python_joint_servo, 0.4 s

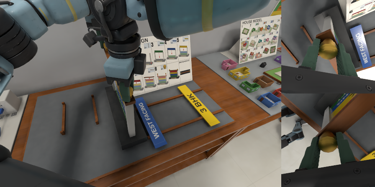R joints 155 -10 -112 79 -45 75 162, 420 118 306, 0 0 -100, 100 5 0, 30. L joints 127 26 -86 46 -89 103 -162, 660 294 306, 0 0 -100, -3 -100 0, 30. Torso joints 411. Base. Head 15 46. Camera 189 21 558, 67 18 -72, 26 -97 0
right.servo_j([2.699, -0.174, -1.951, 1.379, -0.793, 1.305, 2.830])
right.gripper.move(0.030)
left.servo_j([2.217, 0.452, -1.500, 0.798, -1.554, 1.795, -2.821])
left.gripper.move(0.030)
torso.move(0.411)
base.move(0.000, 0.000, 0.000)
head.move(0.262, 0.803)

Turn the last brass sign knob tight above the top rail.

right.servo_j([2.701, -0.177, -1.956, 1.374, -0.787, 1.303, 2.858])
right.gripper.move(0.060)
left.servo_j([2.217, 0.450, -1.500, 0.795, -1.554, 1.795, -2.846])
left.gripper.move(0.050)
